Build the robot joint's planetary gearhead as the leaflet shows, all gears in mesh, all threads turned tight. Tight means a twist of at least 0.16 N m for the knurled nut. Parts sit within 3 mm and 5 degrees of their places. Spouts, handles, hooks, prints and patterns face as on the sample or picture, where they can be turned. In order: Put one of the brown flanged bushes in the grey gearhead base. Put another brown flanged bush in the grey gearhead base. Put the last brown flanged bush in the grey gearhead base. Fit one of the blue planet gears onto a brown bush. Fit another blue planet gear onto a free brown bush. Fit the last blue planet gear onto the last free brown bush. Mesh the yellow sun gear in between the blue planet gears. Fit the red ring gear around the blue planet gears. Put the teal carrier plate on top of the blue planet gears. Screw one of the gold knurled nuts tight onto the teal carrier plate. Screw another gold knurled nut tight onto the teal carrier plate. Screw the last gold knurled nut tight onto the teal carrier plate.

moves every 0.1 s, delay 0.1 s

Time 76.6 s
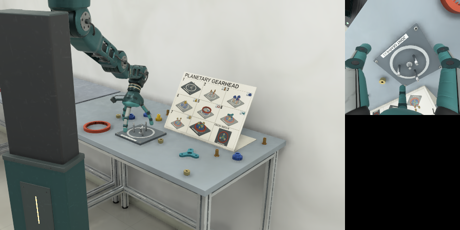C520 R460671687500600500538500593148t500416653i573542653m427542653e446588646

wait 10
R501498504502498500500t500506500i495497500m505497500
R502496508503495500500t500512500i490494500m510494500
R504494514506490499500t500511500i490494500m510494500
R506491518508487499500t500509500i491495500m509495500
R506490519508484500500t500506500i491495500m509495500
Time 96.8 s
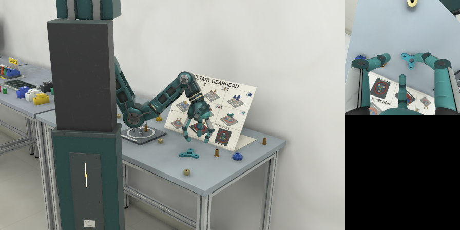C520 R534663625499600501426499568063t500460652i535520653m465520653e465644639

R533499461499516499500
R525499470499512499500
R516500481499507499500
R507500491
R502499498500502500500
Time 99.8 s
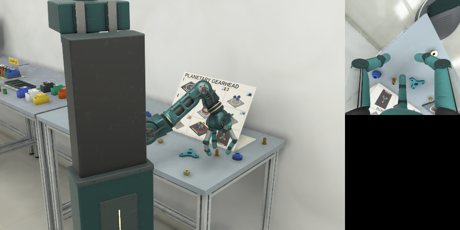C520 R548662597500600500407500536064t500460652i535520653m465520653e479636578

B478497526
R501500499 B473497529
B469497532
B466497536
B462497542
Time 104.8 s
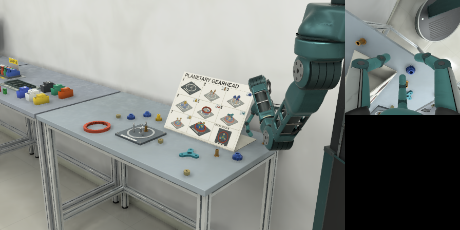C520 R599663635499600500438499422064t500460652i535520653m465520653e595636563

hold
hold
hold
hold
hold
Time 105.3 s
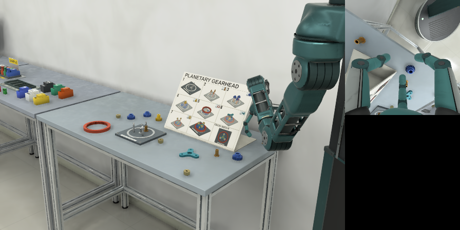C520 R598663635500600500438500422064t500460652i535520653m465520653e595636563

hold
R505501504501500501500t500502500i498499500m502499500 B500500500
R513502509502499502500t500508500i493496500m507496500
R523503519503498503500t500512500i489494500m511494500
R529504528505498504500t500512500i489494500m511494500
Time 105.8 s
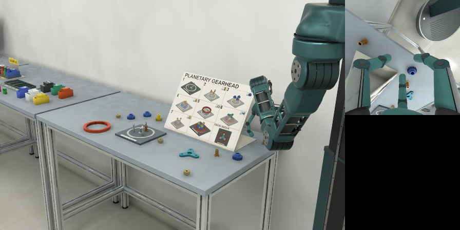C520 R601663637498600502439500421055t500465652i531518653m469518653e596635563

R529507537505497505500t500501500i498499499m502499499
R523509542506496505500t500505499i493496498m507496498
R513512546506495505500t500504500i497498500m503498500
R504515545505495504500t500503499i496498499m504498499
R500518537504496503500t500500501i500500501m500500501
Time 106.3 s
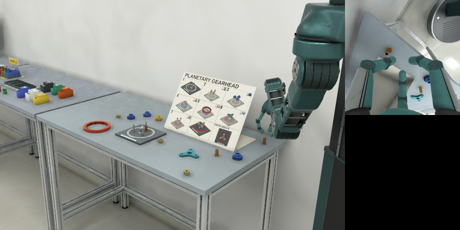C520 R612668657489599510444502417033t500475652i521512652m479512652e604629572

R498520524503497502500t500501500i499499500m501499500
R499516512t500505499i495497499m505497499
R499510504t500501500i499500500m501500500
R500504501t500503499i496498498m504498498
Rt500499501i502501501m498501501
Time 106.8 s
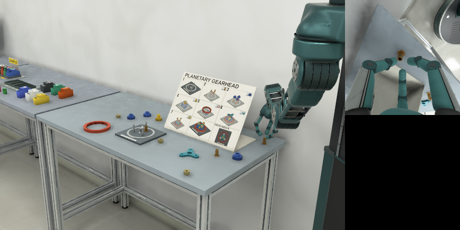C520 R612675666487598512447503415027t500477652i519511652m481511652e606622579

Ri502501501
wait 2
R501500502
R503500504
R503500505
R502500504
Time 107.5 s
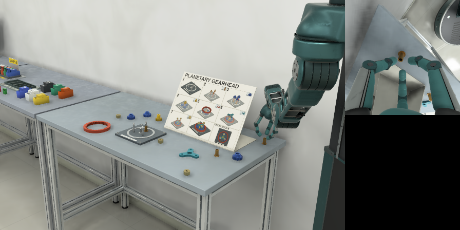C520 R612676667487598512447503415030t500476653i520512652m480512652e606621580

R501500503
hold
hold
hold
hold
R499508500
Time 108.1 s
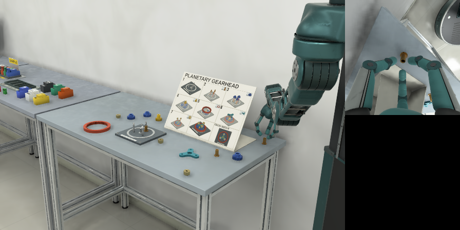C520 R613676669487598512447503415030t500476653i520512652m480512652e606620581

R499515501
R499516501
R499512501
R500507500
hold
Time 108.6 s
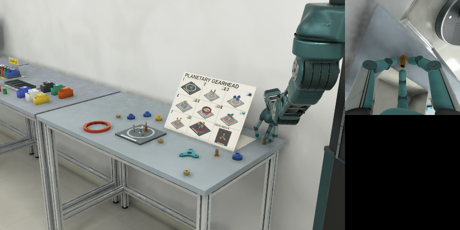C520 R613682669487598512447503415030t500476653i520512652m480512652e606619581

hold
hold
Rt500506500i496497500m505497500
Rt500511500i491495500m509495500
Rt500503499i496498499m504498499
Rt500501500i499499500m501499500
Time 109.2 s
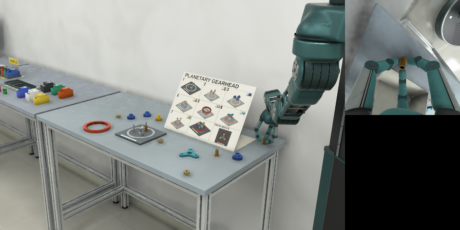C520 R613682669487598512447503415021t500482653i517510653m483510653e606619581

Rt500503500i497498500m503498500
Rt500503499i497498499m503498499
Rt500506497i493496496m507496496
R500499500t500501500i498499500m501500500
R500492500t500503499i497499499m503498499
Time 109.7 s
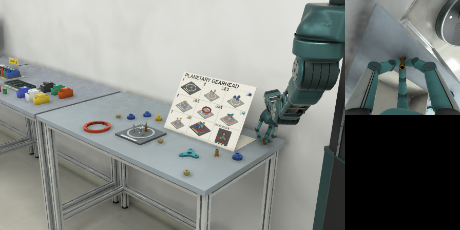C520 R613682669487598512447503415012t500486652i512507651m488507651e606619581

R499482499t500506498i494496497m507496497
R498468494500498500500t500508496i490494494m511494494
R496459487500496500500
R493460475500492499500
R489468463499489499500m509495495
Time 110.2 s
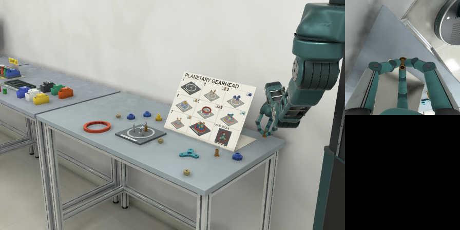C520 R612671667487598512449504414010t500487651i512507651m489506651e606622579

R485482454498486499500
R483493450498485499500
R479500449498485499500
R476501450498486499500
R473501451498486499500
